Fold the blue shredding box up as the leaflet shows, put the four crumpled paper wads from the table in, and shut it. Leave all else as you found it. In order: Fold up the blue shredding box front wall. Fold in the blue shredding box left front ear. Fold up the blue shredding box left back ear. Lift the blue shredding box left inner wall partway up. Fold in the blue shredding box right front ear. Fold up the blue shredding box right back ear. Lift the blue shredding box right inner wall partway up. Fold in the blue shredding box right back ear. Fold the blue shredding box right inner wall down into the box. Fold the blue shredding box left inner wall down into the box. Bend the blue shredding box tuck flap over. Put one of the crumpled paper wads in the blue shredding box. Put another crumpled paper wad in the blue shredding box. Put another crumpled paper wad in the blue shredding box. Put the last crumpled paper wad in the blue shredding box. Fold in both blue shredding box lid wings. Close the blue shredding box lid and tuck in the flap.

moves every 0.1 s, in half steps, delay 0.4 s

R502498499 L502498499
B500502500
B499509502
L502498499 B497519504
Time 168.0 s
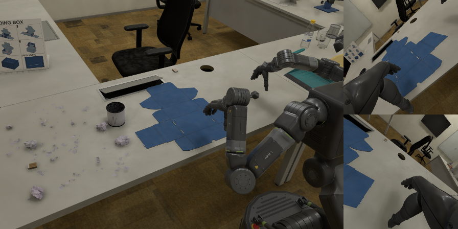C538 R630709591500600500460500592096t515488623i521606624m504606625r487607622l472604602e713682591 L562704503500600500540500408096t515512623i521394624m504394625r487393622l472396602e573713428

B495528505
B494537507
B493544508
B492551510
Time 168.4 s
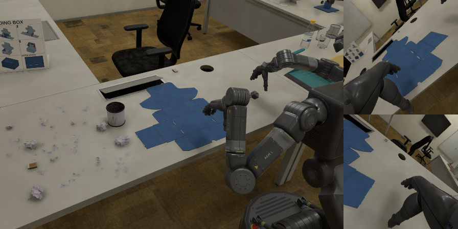C538 R628709590500600500460500592096t515488623i521606624m504606625r487607622l472604602e711682590 L560704502500600500540500408096t515512623i521394624m504394625r487393622l472396602e572713427

B491556510
B490559511
B489562512
B489563512
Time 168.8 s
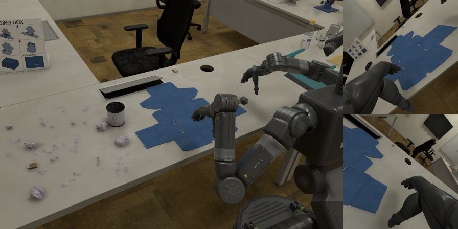C538 R611709579500600500458500591096t515488623i521606624m504606625r487607622l472604602e697682583 L546704490500600500542500409096t515512623i521394624m504394625r487393622l472396602e560713417

B490563512
B490560511
B491557511
R505498501 B491553510
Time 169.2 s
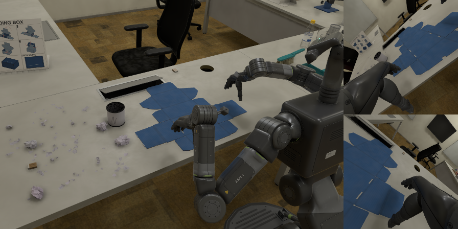C538 R586709563500600500455500589096t515488623i521606624m504606625r487607622l472604602e673682569 L524705471500600500545500411096t515512623i521394624m504394625r487393622l472396602e542713399

B492547509
B494539508
B495532506
B496523504
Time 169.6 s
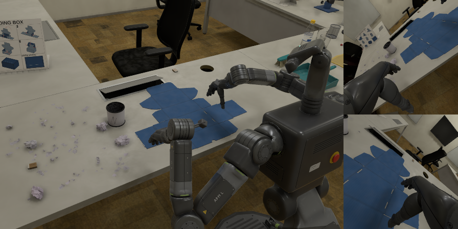C538 R562709545500600500452500588096t515488623i521606624m504606625r487607622l472604602e648682554 L503705451500600500548500412096t515512623i521394624m504394625r487393622l472396602e522713380

B498514503
hold
hold
hold
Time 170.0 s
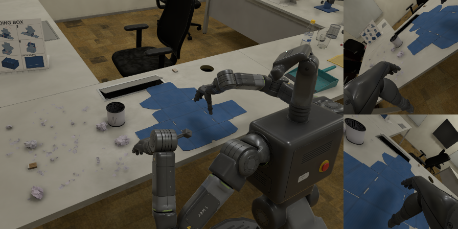C538 R547709534500600500450500587096t515488623i521606624m504606625r487607622l472604602e632682544 L490705439500600500550500413096t515512623i521394624m504394625r487393622l472396602e510713366

hold
hold
hold
hold
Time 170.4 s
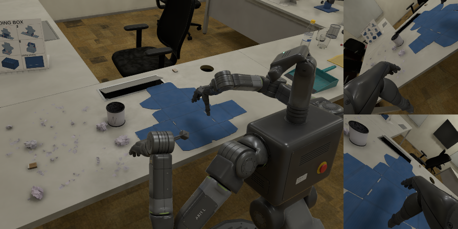C538 R546709533500600500450500586096t515488623i521606624m504606625r487607622l472604602e628682542 L489704437500600500550500414096t515512623i521394624m504394625r487393622l472396602e507712364

hold
hold
R502498499
R500500496498500501500
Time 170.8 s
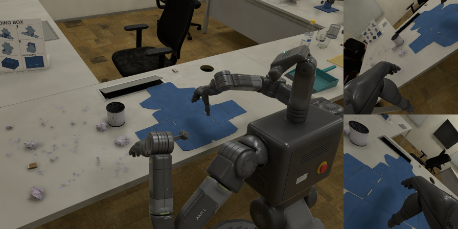C538 R545709532500600500450500586096t515488623i521606624m504606625r487607622l472604602e628682542 L488705437500600500550500414096t515512623i521394624m504394625r487393622l472396602e507713364

R499504491494498501500
R498510485489496502500e500500500
R495512480485496502500e503498501
R493514474479496504500e503500501
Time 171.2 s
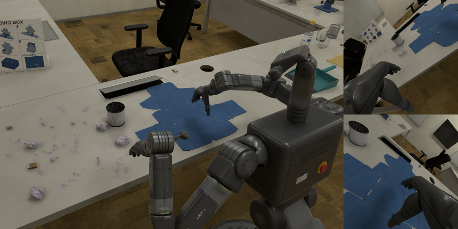C538 R545709532500600500450500586096t515488623i521606624m504606625r487607622l472604602e628682542 L488705437500600500550500414096t515512623i521394624m504394625r487393622l472396602e507713364

R492518467474496504500e503504501
R492520463470496504500e503506501
R492516456465496505500e504504500
R489514448459496506500e505504501
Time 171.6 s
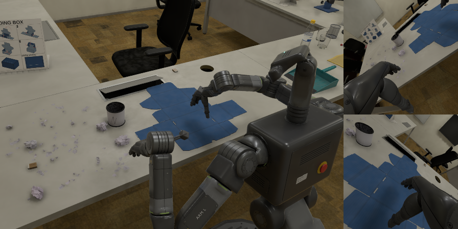C538 R544711529499600491448507585096t515488623i521606624m504606625r487607622l472604602e628683542 L488704437500600500550500414096t515512623i521394624m504394625r487393622l472396602e507713364

R488512442456498508500e507506500
R489508439451500509500e508508502
R488496437444504508500e508508502
R487488436440506509500e508508502
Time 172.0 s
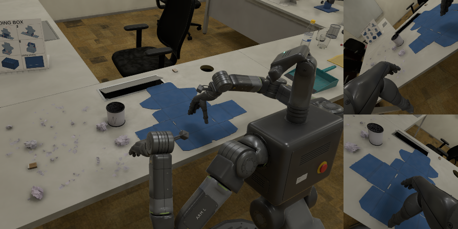C538 R541715519497595468444525579096t515488623i521606624m504606625r487607622l472604602e629683542 L488704437500600500550500414096t515512623i521394624m504394625r487393622l472396602e507713364

R482476436435510509500e509508499
R479466442432514508500e509508499
R477456451430518508500e510510501
R474446462424524506500e513510502
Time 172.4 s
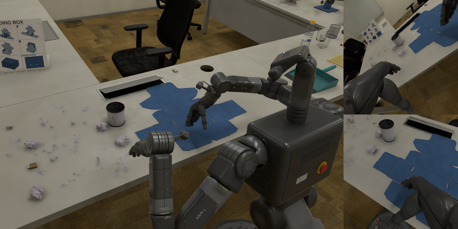C538 R538716505491576436443549566096t515488623i521606624m504606625r487607622l472604602e631685542 L488705437500600500550500414096t515512623i521394624m504394625r487393622l472396602e507713364

R469434479419530505500e514510501
R464428498418534503500e512510500
R460426519417538502500e512512500
R459428544415542498500e513512502
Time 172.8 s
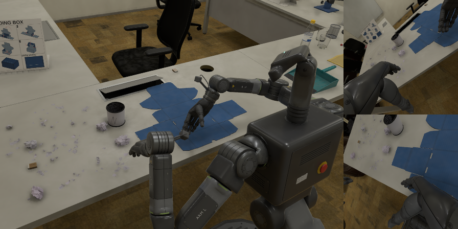C538 R532707492479536409445573541096t515488623i521606624m504606625r487607622l472604602e633687542 L488705437500600500550500414096t515512623i521394624m504394625r487393622l472396602e507713364

R457436568414546496500e514512501
R458448593411550493500e513512499
R460462615410552491500e513512499
R468484632410554487500e513512499
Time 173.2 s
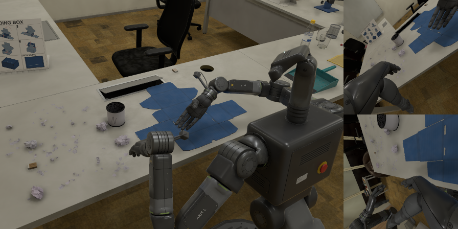C538 R523690493455480413450586506096t515488623i521606624m504606625r487607622l472604602e635689542 L488705437500600500550500414096t515512623i521394624m504394625r487393622l472396602e507713364

R476510646410558482500e514512501
R489534652411558481500e514510501
R501556647415558479500
R505566631422556475500
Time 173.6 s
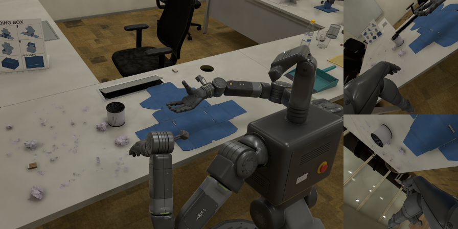C538 R513679516429441462450581469096t515488623i521606624m504606625r487607622l472604602e638691543 L488705437500600500550500414096t515512623i521394624m504394625r487393622l472396602e507713364

R506566602432552473500e491490501
R504564572443548472500e481482500
R510572550449542466500e477478500
R517576539449540463500e476476503
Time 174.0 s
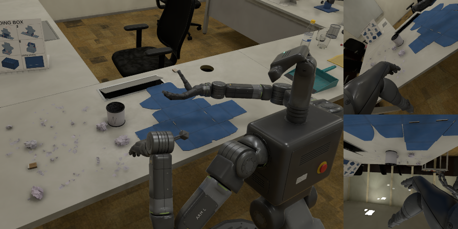C538 R510688550419451532442561446096t515488623i521606624m504606625r487607622l472604602e641693543 L488705437500600500550500414096t515512623i521394624m504394625r487393622l472396602e507713364

R523572530447538462500e475476501
R523556523444536469500
R523538514442536474500
R524532504442536477500
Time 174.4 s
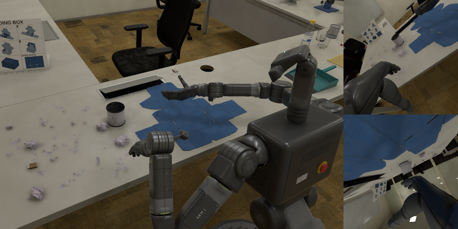C538 R512705567430490571436551443096t515488623i521606624m504606625r487607622l472604602e638690543 L488705437500600500550500414096t515512623i521394624m504394625r487393622l472396602e508713364

R525524494443532479500
R534520494444530480500
R545518496442532481500
R554520500441532484500e502492503
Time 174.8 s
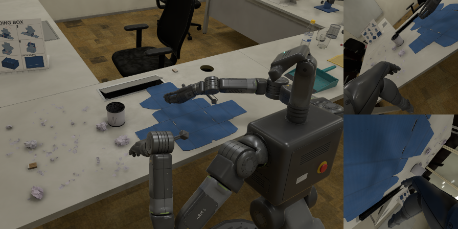C538 R518718572453535581431543442096t515488623i521606624m504606625r487607622l472604602e633685543 L488705437500600500550500414096t515512623i521394624m504394625r487393622l472396602e507713364

R557516501442530486500
R555510497444526489500
R549504491447524490500
R542498488453520491500
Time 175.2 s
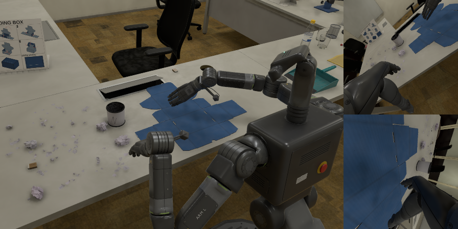C538 R526725570478571566422529444096t515488623i521606624m504606625r487607622l472604602e630682542 L488705437500600500550500414096t515512623i521394624m504394625r487393622l472396602e508713364

R536492485459514494500
R531490486463512497500 L502498499
R528490488467510496500
R522488489473506498500
